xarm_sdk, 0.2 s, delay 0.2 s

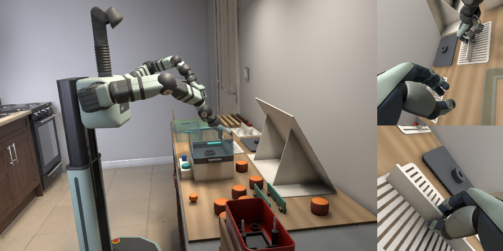R 604 64 29, 0 0 -100, 99 17 0, 0, tips 13 32 104, 19 45 106, 5 45 105, -9 34 52. L 472 299 218, 0 0 -100, -87 49 0, 16, tips 13 -25 104, 20 -54 105, 5 -53 105, -8 -34 55. Base. Camera 553 -1310 462, -9 97 -23, 100 8 -6
right.set_servo_cartesian([603.9, 63.8, 29.2, -180.0, -0.3, 99.6])
right.set_gripper_position(0)
right.move_thumb(12.6, 32.5, 104.2)
right.move_index(19.4, 45.0, 105.6)
right.move_middle(5.5, 45.1, 105.2)
right.move_ring(-8.7, 33.9, 52.1)
left.set_servo_cartesian([472.1, 299.3, 217.8, -179.8, 0.0, -119.3])
left.set_gripper_position(170)
left.move_thumb(12.5, -24.9, 104.2)
left.move_index(19.9, -53.7, 105.0)
left.move_middle(5.2, -53.4, 104.8)
left.move_ring(-8.2, -33.8, 55.3)
base.move(0.0, 0.0, 0.0)

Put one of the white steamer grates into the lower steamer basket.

right.set_servo_cartesian([603.5, 62.3, 60.0, -180.0, -0.3, 99.6])
right.move_thumb(13.6, 40.5, 101.7)
right.move_index(18.6, 40.1, 103.6)
right.move_middle(4.9, 41.6, 103.7)
right.move_ring(-8.7, 34.9, 48.7)
left.set_servo_cartesian([472.2, 299.4, 217.7, -179.8, -0.1, -119.3])
left.set_gripper_position(173)
left.move_thumb(12.9, -24.8, 104.0)
left.move_index(19.9, -53.6, 105.0)
left.move_ring(-8.2, -33.4, 54.7)
base.move(0.0, 0.1, 0.0)
